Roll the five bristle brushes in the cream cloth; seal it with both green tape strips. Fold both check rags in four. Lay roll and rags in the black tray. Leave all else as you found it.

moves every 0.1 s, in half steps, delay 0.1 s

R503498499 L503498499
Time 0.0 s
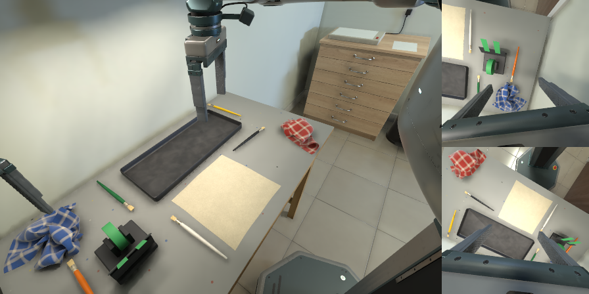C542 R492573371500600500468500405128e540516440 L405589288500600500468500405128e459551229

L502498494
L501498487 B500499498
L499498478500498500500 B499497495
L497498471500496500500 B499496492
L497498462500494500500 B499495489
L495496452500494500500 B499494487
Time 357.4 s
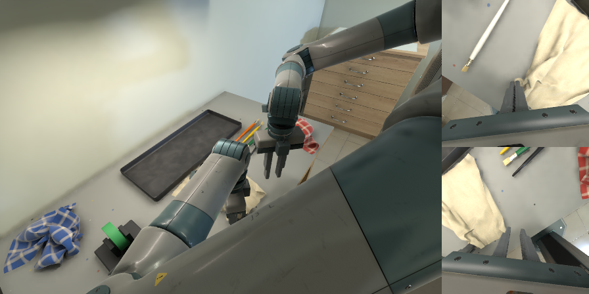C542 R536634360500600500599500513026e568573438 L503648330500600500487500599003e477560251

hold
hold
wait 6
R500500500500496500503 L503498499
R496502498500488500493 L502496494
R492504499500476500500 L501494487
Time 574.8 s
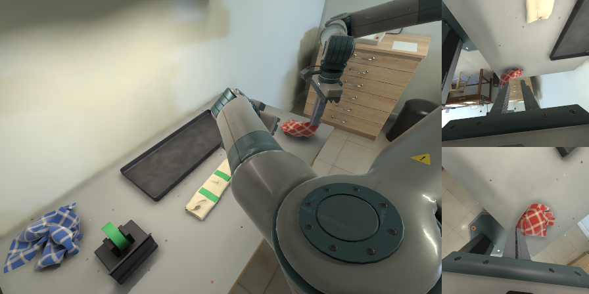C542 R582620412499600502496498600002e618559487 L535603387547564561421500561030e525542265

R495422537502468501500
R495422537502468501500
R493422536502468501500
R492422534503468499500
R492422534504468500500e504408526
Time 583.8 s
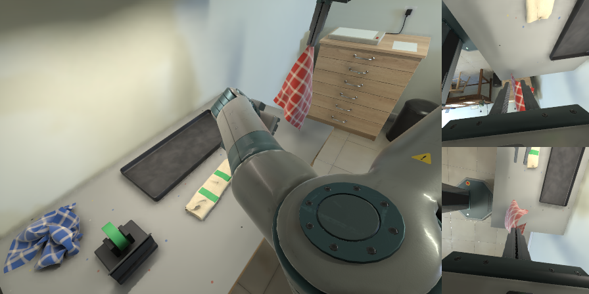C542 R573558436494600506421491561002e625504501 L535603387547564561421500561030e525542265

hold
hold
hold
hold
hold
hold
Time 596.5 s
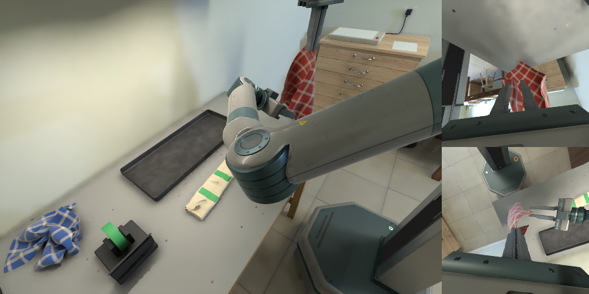C542 R573562436500600501408501462002e625508501 L561614419572557540451500587028e516563307

hold
hold
hold
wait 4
L502498501500500500494
hold
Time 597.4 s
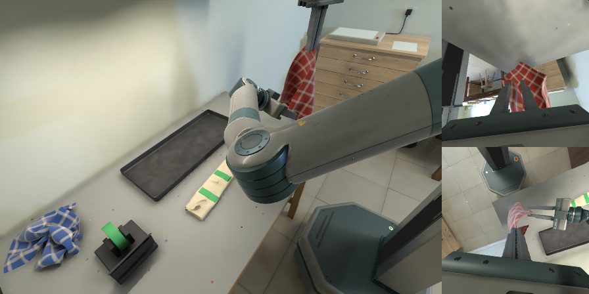C542 R573562436500600501408500462002e625508501 L562615419571557541450500587028e516563308

hold
L503498499
L503498499500500500492
hold
L503498499500500500493
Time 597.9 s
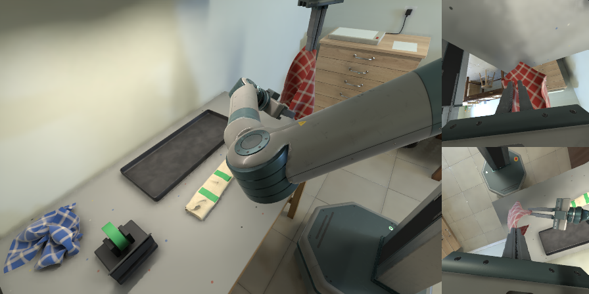C542 R573562436500600501408500462002e625508501 L562615419571557541450500587014e516563308

L503498499500500500494
L502498501500500500495
hold
hold
hold
hold
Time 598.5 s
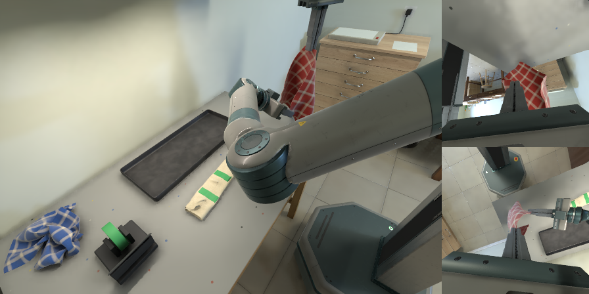C542 R573562436500600501408500462002e625508501 L562615419571557541450500587002e516563308

L503498499
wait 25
R504498500498502499500 L503496499499500502500
R508498501498504499500 L502492496497500503500
R513498506496508498500 L499486493493498506500
R518498510494510498500 L498480488491496507500
R523498512493516497500 L498472484485494509500
R527500514490520498500 L497464481483492510500
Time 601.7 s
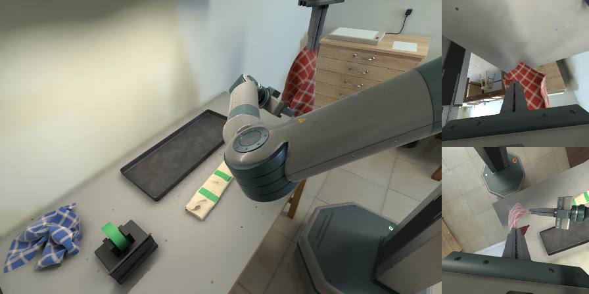C542 R574562437501600499406501466002e627509502 L561613418570560539449502586002e515561307

R531500513488526497500 L497458477479492513500
R535502515487528494500 L498454475477492514500
R536502513487528494500 L498452473476492516500
R536502513488528493500e545510526 L498452473474492515500
R536504511486530492500 L501454472475492513500
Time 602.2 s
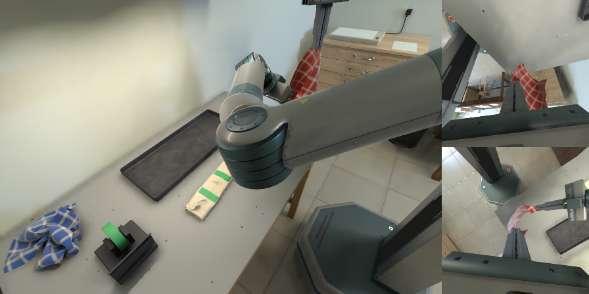C542 R580563440503599490401502483002e635512508 L561605414561572534444510582002e512550306

R536504511486530492500 L504454471475492513500e485440520
R538508508486530492500 L506452472477494514500e487444520
R536508507488528493500 L507452473477494514500e488444523
R538512503487528490500 L510454472476494511500
R537512501487528490500 L514454471476494511500
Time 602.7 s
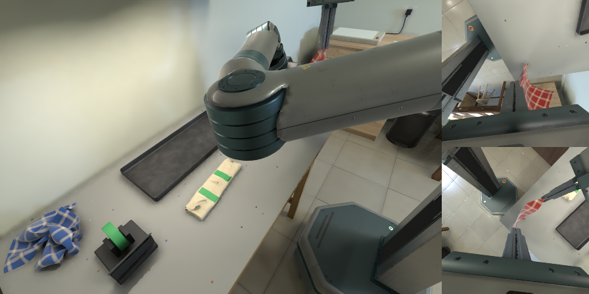C542 R587564442506598479400507505002e645514513 L561595408552583523437518576002e509538309

R539516495487528490500 L517456470476496511500
R538518492488528488500 L521456472476496511500
R542520488486528487500 L526458470476498511500
R545522482486526487500 L532460466476498509500
R550522476486524487500 L541464461475498509500
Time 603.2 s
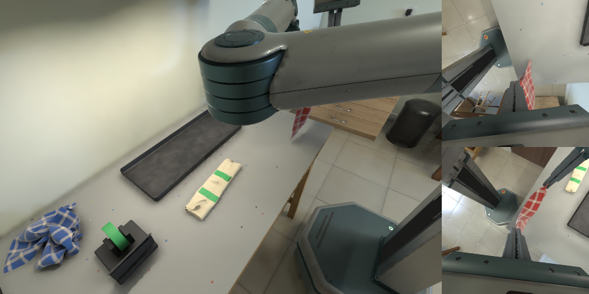C542 R595568442508595468405517525002e654519517 L564585402544589509433526569002e507528315

R557522470488524488500 L545468456477498508500
R559520464488520486500 L550474454477498508500
R562520463490518489500 L552478455480500507500e499472532
R560516461490514489500 L555484454481500505500e501472533
R560516461491512492500e536512507 L555488454484500502500
